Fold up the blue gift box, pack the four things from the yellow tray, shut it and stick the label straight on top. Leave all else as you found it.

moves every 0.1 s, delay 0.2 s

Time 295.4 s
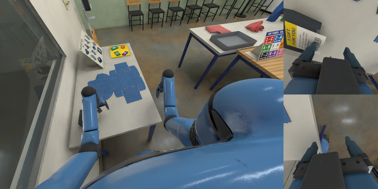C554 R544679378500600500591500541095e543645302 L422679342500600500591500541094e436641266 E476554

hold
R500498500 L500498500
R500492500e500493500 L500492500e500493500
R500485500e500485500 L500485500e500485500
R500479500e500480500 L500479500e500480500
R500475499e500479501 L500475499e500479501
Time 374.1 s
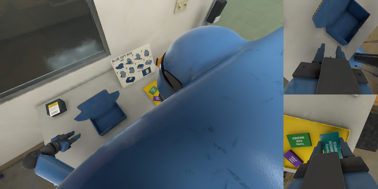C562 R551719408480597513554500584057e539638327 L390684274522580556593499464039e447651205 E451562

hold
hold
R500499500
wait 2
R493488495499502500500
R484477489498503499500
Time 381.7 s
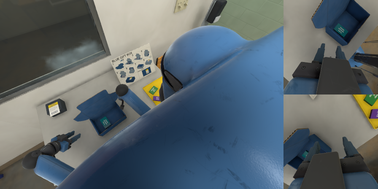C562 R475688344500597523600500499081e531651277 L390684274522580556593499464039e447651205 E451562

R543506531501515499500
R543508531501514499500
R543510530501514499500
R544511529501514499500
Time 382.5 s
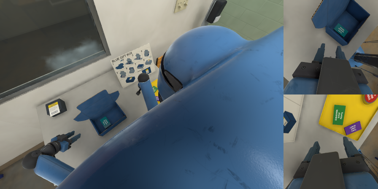C562 R512697369511597522591500458081e525651280 L390684274522580556593499464039e447651205 E451562

R529525521501513500500
R520523515501511500500
R511514508501506500500
hold
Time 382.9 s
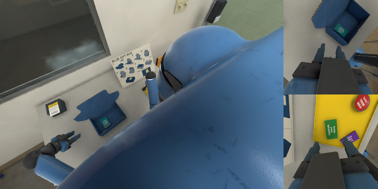C562 R525708378514597519581500441081e524651287 L390684274522580556593499464039e447651205 E451562

hold
hold
R502512503500501500500
R505525506
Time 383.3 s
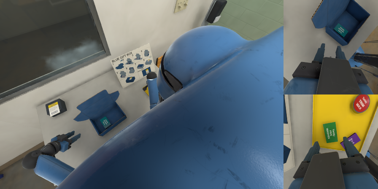C562 R526709379514597520580500440081e524651288 L390685274522580556593499464039e447651205 E451562

R507529508
R507529507500501500500
R505524506
R503517503
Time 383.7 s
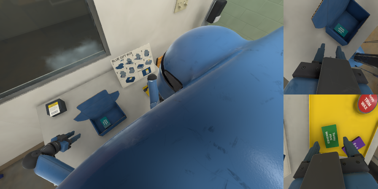C562 R529721382515597519579500439081e524651292 L390684274522580556593499464039e447651205 E451562

R502513502
R502511502
R501507501
R501502500
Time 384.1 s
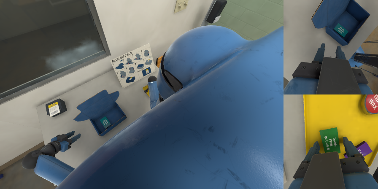C562 R530728383515597519579500439081e524650295 L390685274522580556593499464039e447651205 E451562

hold
R500501500500500500460
R500501500500500500460
R500501500500500500460
hold
R500501500500500500460
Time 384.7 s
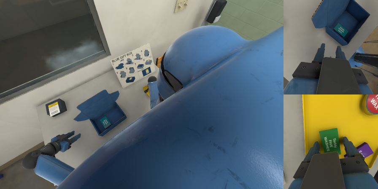C562 R530728384515597519579500439073e524650295 L390685274522580556593499464039e447651205 E451562

R501501500500500500490
R501500500500500500490
R500492500500500500490
R500483500
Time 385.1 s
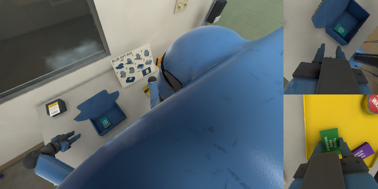C562 R530728384515597519579500439055e524650295 L390685274522580556593499464039e447651205 E451562

R500480500
R500481499
R500488499
hold
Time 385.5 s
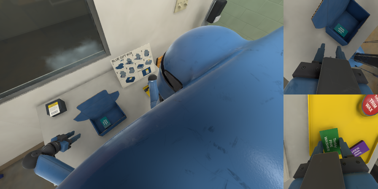C562 R530719383515597520579500439055e524650293 L390684274522580556593499464039e447651205 E451562

hold
hold
hold
R495485497500495500500
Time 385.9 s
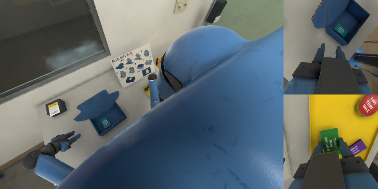C562 R530719383515597519579500439055e524650293 L390684274522580556593499464039e447651205 E451562

R488471493500490499500
R477468485499486499500
R467470479499484499500
R461474474500483500500
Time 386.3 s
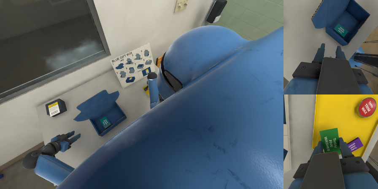C562 R524709380513597521586499450055e524651288 L390684274522580556593499464039e447651205 E451562

R459479472499483500500
R458483471499484500500
R457486470499484501500
R457488469499483501500
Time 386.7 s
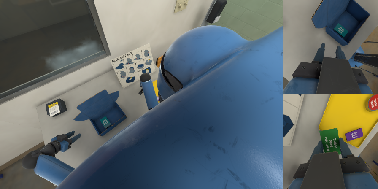C562 R507699369509597524596498473055e526651279 L390685274522580556593499464039e447651205 E451562

R457489468499483501500
R457491467499484501500
R457493467499484501500
R457494467499483501500
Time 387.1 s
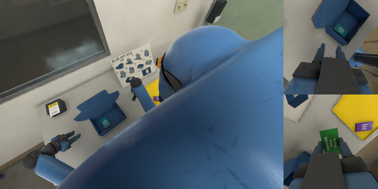C562 R487694355502597524600499497055e530651275 L390685274522580556593499464039e447651205 E451562

R457496466499483501500
R457497466499483501500
R457499466499483501500
R457502465499483501500
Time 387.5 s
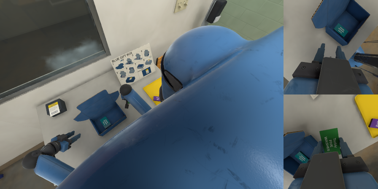C562 R469692340495597524597499523055e532651277 L390685274522580556593499464039e447651205 E451562

R457505464499483501500
R458509465499483501500
R460513467500483501500
R467518472500484500500
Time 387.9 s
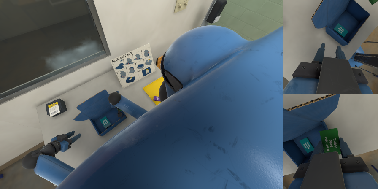C562 R450694325489597521588500547055e528651281 L390685274522580556593499464039e447651205 E451562

R476519479500487500500
R486512489500493501500
hold
R500500499
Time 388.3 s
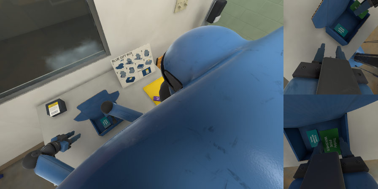C562 R439701316485597520578499562055e524651283 L390685274522580556593499464039e447651205 E451562

hold
R500502500
R498515501
R496530502499499500500
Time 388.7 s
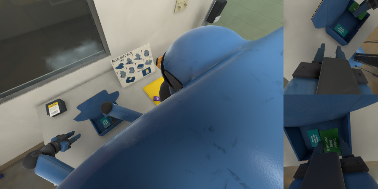C562 R439702316485597519578500562055e524651283 L390684274522580556593499464039e447651205 E451562

R496537502
R498538502500500500500
R499536501
R500531500
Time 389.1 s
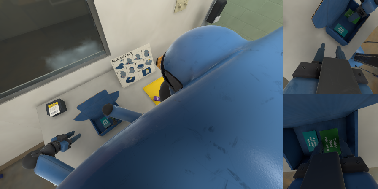C562 R437717317485597518578500563055e522651283 L390685274522580556593499464039e447651205 E451562

R500522500
R500514500500500500517
R500506500
hold
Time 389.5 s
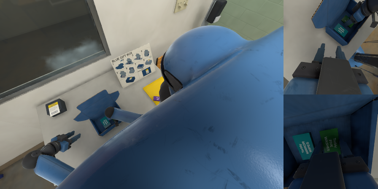C562 R437728317485597519578500563055e520651284 L390685274522580556593499464039e447651205 E451562

hold
hold
hold
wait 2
R500484500
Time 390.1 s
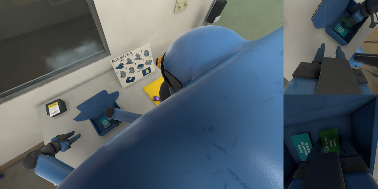C562 R437728317485597518578500563072e520651284 L390685274522580556593499464039e447651205 E451562

R500466500
R501455498
R504452497500500500500
R506455499500498500500
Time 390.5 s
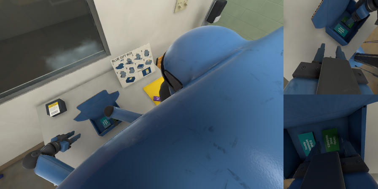C562 R437715317485597519578500563072e522651283 L390685274522580556593499464039e447651205 E451562

R509460503499496501500
R518467514500494501500
R527474526502492501500
R533479532503492501500
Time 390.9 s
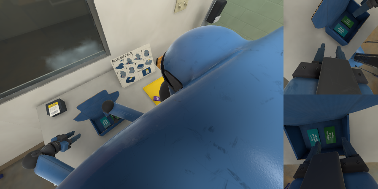C562 R442698319482597517574501567072e527651282 L390685274522580556593499464039e447651205 E451562

R536484534502493501500
R537488535502493501500
R537490535501492501500
R538492534500492501500
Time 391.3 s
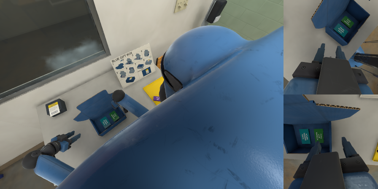C562 R457690334478596518565501576072e532651277 L390684274522580556593499464039e447651205 E451562

R539495533499493500500
R540497532499493500500
R542498530498492501500
R544500527497492501500
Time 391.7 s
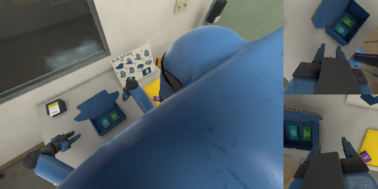C562 R474687348475596514556503583072e530651274 L390685274522580556593499464039e447651205 E451562

R545502525497492500500
R547504520497493500500
R548506516498493501500
R549507512498493501500
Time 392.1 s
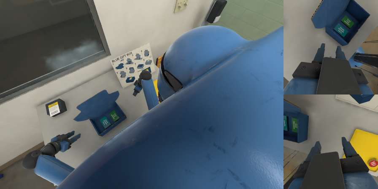C562 R494688359472596506545508589072e525651279 L390685274522580556593499464039e447651205 E451562

R551509507499493501500
R551511503500493502500
R551512500501493502500
R550514498502493502500
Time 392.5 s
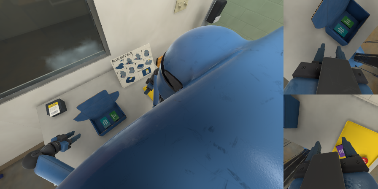C562 R516692362468595501535511593072e525651284 L390685274522580556593499464039e447651205 E451562

R549517496503493502500
R546521494504493502500
R542525493506492502500
R531528494507493503500
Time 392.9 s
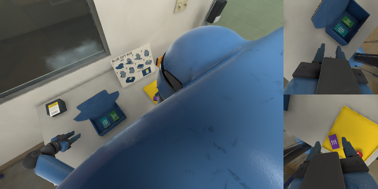C562 R537699360464593502524508597072e526651286 L390684274522580556593499464039e447651205 E451562

R518527496506494503500
R508517498
R503505499501499499500
hold
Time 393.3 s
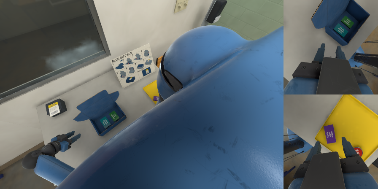C562 R546709358459591506515501599072e528651288 L390684274522580556593499464039e447651205 E451562

hold
R495511500500500500497
R490523501
R488528501500499500500
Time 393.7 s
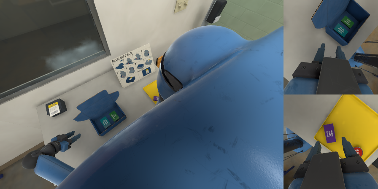C562 R546711359460591506515500599072e528651287 L390685274522580556593499464039e447651205 E451562

R488527501
R491522500
R493517500
R494513500
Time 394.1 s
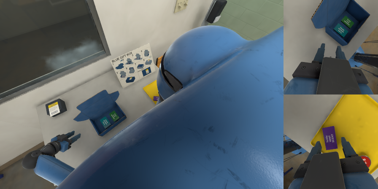C562 R541723359460591505514500599069e527651287 L390685274522580556593499464039e447651205 E451562

R495510500
R497506500
R499502501500499500500
R500501500
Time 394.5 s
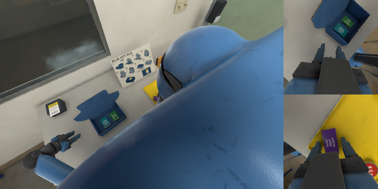C562 R539727359460591506514500599068e527651288 L390684274522580556593499464039e447651205 E451562

R500501500500500500460
R500501500500500500460
R500501500500500500460
hold
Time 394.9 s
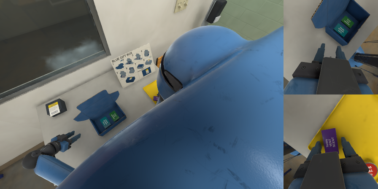C562 R539727359460591506513500599069e527651288 L390685274522580556593499464039e447651205 E451562

hold
R500501500500500500460
R500501500500500500460
R500501500499500500490
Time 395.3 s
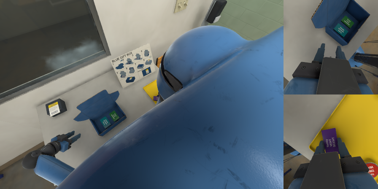C562 R539727359460591506513500599044e527651288 L390685274522580556593499464039e447651205 E451562

R500500500500500500490
R500492500500500500490
R500483500
R500480500
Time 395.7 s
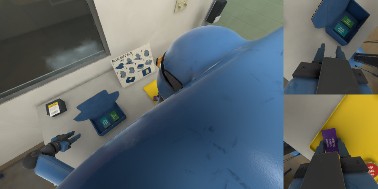C562 R539726359460591506514500599044e527651287 L390685274522580556593499464039e447651205 E451562

R499481500
R499488500
hold
hold
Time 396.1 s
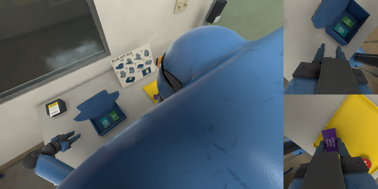C562 R539719359460592505513500599044e526651286 L390684274522580556593499464039e447651205 E451562

hold
hold
hold
R495486500498502499500
R488472501496504497500
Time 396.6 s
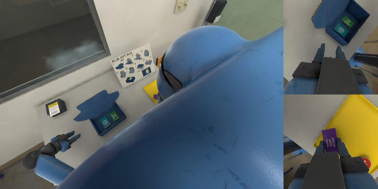C562 R538719359460591505513500599044e526651286 L390684274522580556593499464039e447651205 E451562

R476468503494504496500
R465469504493505496500
R458473503494505497500
R455477501495505497500
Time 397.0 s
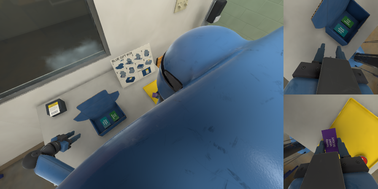C562 R531707360465594501519506598044e525651284 L390684274522580556593499464039e447651205 E451562

R454481498496506498500
R453484495498506498500
R453486490499506499500
R453487487500507500500
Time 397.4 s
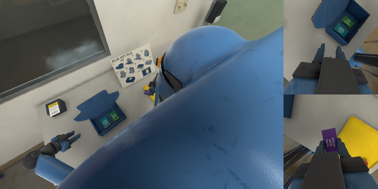C562 R511698360470595498528511595044e525651282 L390685274522580556593499464039e447651205 E451562

R453489483501508500500
R454491480501507500500
R455493477502507501500
R457494475503508501500
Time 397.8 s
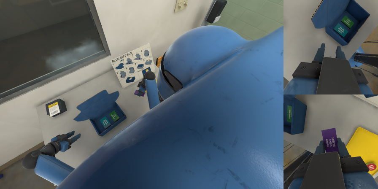C562 R488692353472596502540510591044e527651276 L390685274522580556593499464039e447651205 E451562

R458495473503508502500
R458496472503508502500
R458497471503508502500
R458498471503507502500
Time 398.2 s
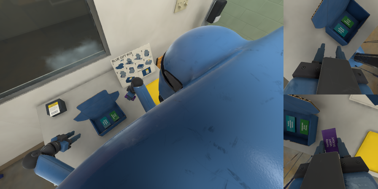C562 R471690343472596509549506587044e532650273 L390685274522580556593499464039e447651205 E451562

R459499470503507502500
R460501470503507502500
R460502469503507502500
R460504468502508502500
